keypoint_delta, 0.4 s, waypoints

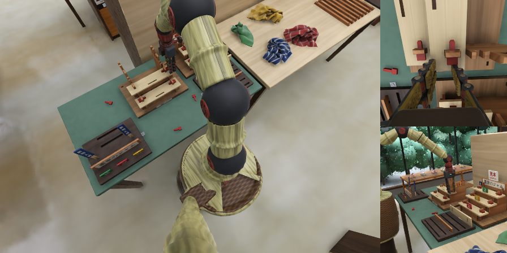R -120 787 696, 0 100 0, -57 0 82, 32. Base. Camera 911, 0 93 36, 100 0 0

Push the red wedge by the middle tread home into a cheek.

R510469478503500492496500507 B500500500
